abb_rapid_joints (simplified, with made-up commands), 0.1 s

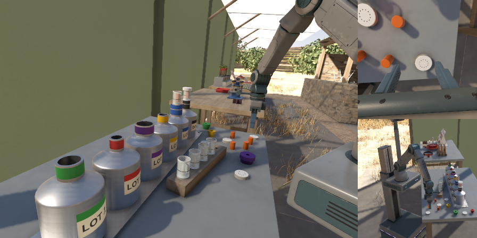R joints 17 44 -7 99 8 37 -64, 554 -196 80, 1 0 -100, 58 -81 0, 63. Torso joints 519. Base. Camera 16 622 338, 79 -55 -27, -56 -83 6
MoveAbsJ [16.8,43.6,-6.6,99.4,7.7,37.2,-63.5], v10, fine, tool0;
g_MoveTo 63.3;
Set_torso [519.1];
Set_base [0.0,0.0,0.0];

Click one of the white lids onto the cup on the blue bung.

MoveAbsJ [19.8,46.5,-6.0,98.6,7.7,34.9,-66.0], v300, fine, tool0;
